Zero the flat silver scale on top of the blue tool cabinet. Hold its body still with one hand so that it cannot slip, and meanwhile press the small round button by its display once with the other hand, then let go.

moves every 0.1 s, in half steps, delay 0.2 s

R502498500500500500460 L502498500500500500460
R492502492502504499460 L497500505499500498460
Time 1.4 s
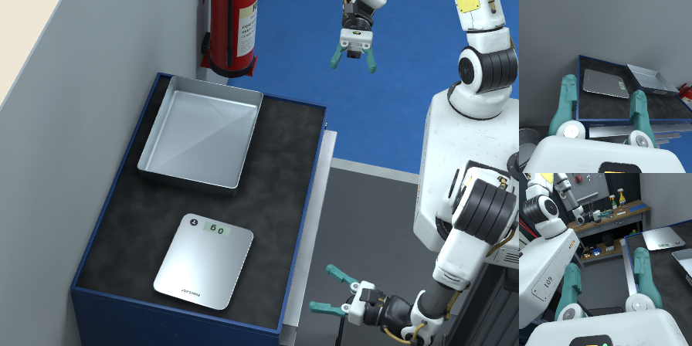C551 R576834600485507401401504515072e627767632 L552851467410507542541492591072e610769455

R476506480507508496460 L491502512496500491460
R453510462512514491500 L480506522492500484500
R438514450517520488460 L473510529489498477500
R425518441520526484460 L468510533488498473460
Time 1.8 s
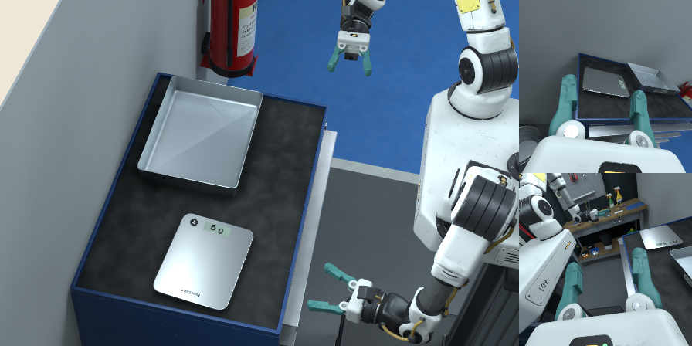C551 R573835598483510402402506518058e627767631 L551851468410511542541492591070e609769456

R418522436523528483468 L467510537486498470463
R415522433524530483500 L466510539486498470500
R413522432524530483500 L466512541485498468500
R413522432525530481500 L466512539485496468500
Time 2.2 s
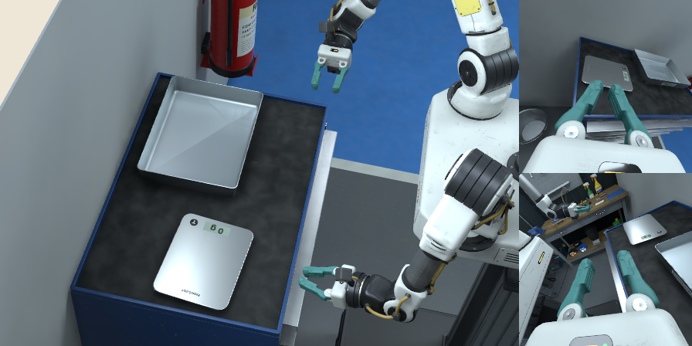C551 R558839586470525408407513534030e622764625 L544853475413530539539492592000e607763464

R413524432525532481500 L466512539485496468500
R413524432527532482500 L466510541487498468500
R415524433526532484500 L466510539485498468500
R415526433526532484500 L468512540485498468500
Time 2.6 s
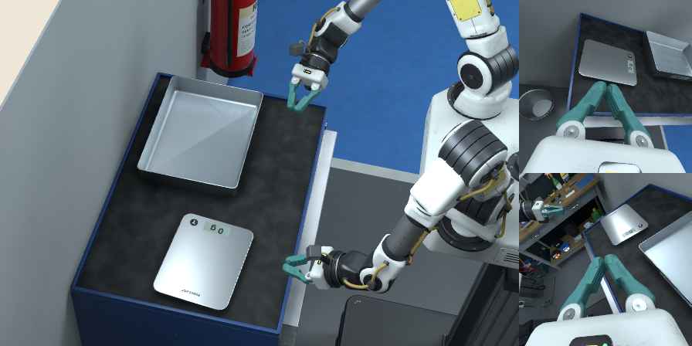C551 R540844573458543420417517553000e616763618 L536856483421552534536493593000e605757475

R417528435524532483500 L468512540484498470500
R417528435525530481500 L469514538487498468500
R418530436525530481500 L469516538487498468500
R420530436524530483500 L471518538487498468500
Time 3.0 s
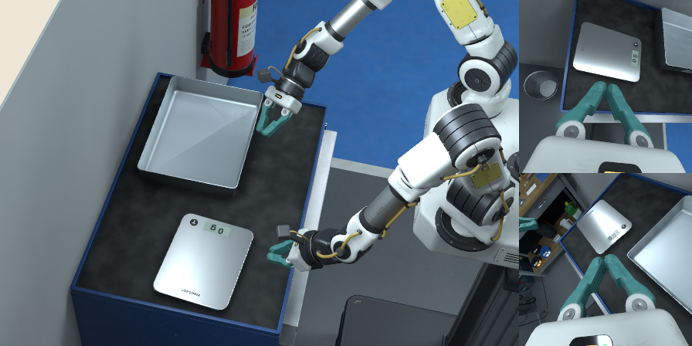C551 R526849562451559436429517569000e607765609 L530859489432568528534494594000e603755482

R425530441524528485500 L471518534486498472500
R427532442524528485500 L472520530486498474500
R427536444524528485500 L474524533486498472500
R430540447524528487500 L478528532486496472500
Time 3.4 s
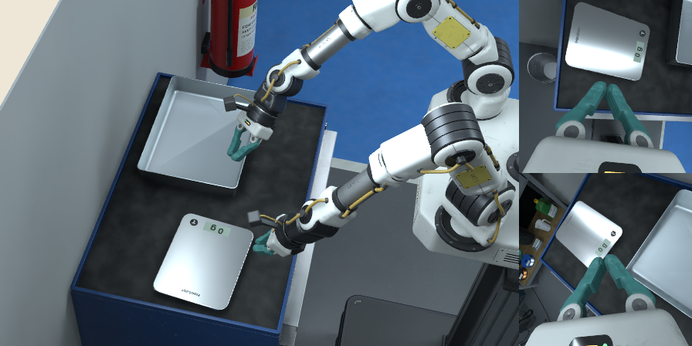C551 R508857548450575457447512584000e597770589 L523863497450584520532496595000e598757484

R441540453521524489500 L484528525487496474500
R458536461519520490500 L490526516489498479500
R471532473514516493500 L496522509492498484500
R484526482511512496500 L501516506493498488500
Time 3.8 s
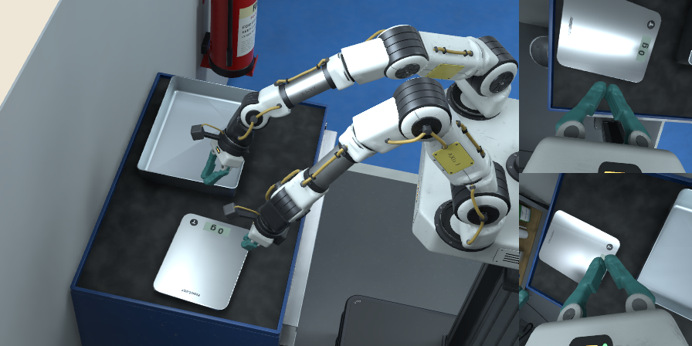C551 R495865539453585476462505592000e591786564 L518869502465593513530498595000e589760502

L503508503
R500504498 L503502503499500498500
hold
hold
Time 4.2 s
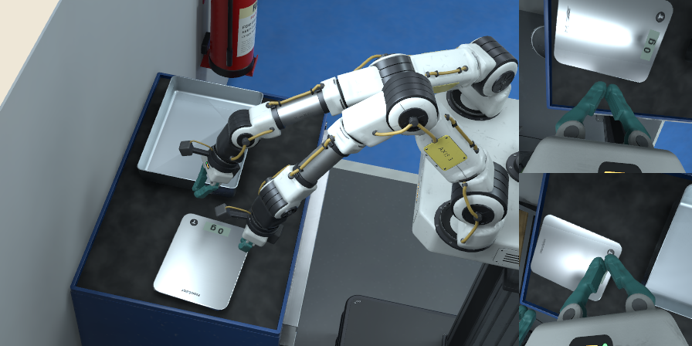C551 R491869535454588485468500595000e589798557 L517872503471595509529500596000e585764508

hold
hold
R505498503 L503496503
R507496506 L505496503
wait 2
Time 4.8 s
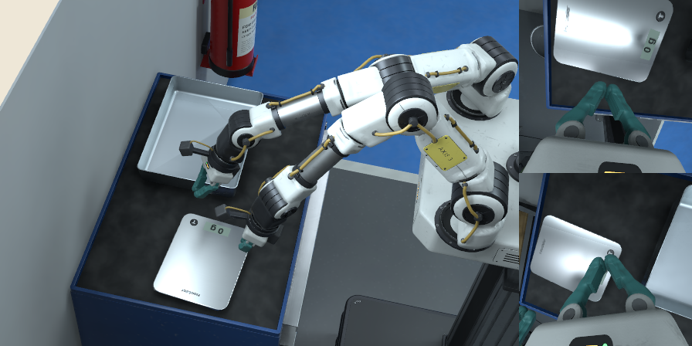C551 R491869535454587485468500595000e589798557 L517872503472595509529500596000e585764508

hold
hold
R504504501e499514494 L503504503e499508498
R504518501e501528494 L503518503e499522498
R504536501e499546498 L504536501e498540500
